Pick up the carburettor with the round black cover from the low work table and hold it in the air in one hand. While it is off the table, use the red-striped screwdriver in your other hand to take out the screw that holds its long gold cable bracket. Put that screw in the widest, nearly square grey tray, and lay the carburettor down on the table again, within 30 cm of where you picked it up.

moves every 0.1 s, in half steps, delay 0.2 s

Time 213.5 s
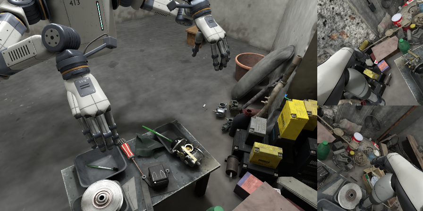C540 R463594338499600501557501418096t515488623i521606624m504606625r487607622l472604602e384567363 L536586407500600500445500583096t515512623i521394624m504394625r487393622l472396602e527571487

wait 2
R502502502502500500500
R501504508506500499500
R503508512508500497500
R505510516512498495500
R506512523517498493500
R508514527519498494500
R509514533523498492500
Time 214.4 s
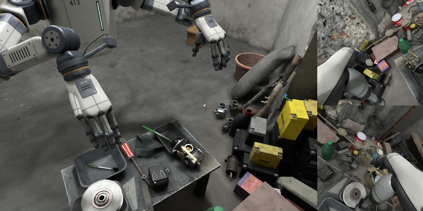C540 R464596342502600509557506418096t515488623i521606624m504606625r487607622l472604602e383568364 L536586407500600500445500583096t515512623i521394624m504394625r487393622l472396602e527571487

R511514539527498490500e492508503
R510512543531500489500e492506503
R510510547535500489500e494508503
R511508551537500487500e493514505
R513504553541500486500e491516507
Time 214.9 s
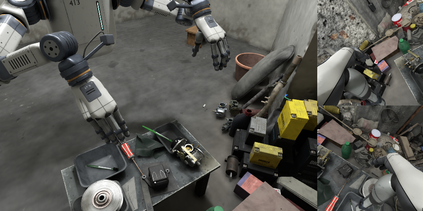C540 R467599353511594533559520422096t515488623i521606624m504606625r487607622l472604602e382571365 L536586407500600500445500583096t515512623i521394624m504394625r487393622l472396602e527571487

R513496557546502484500e491516507
R511490559548502484500e489518509
R511484559552504485500e489518509
R511474555556504483500e489516509
R509466553558506483500e489518511
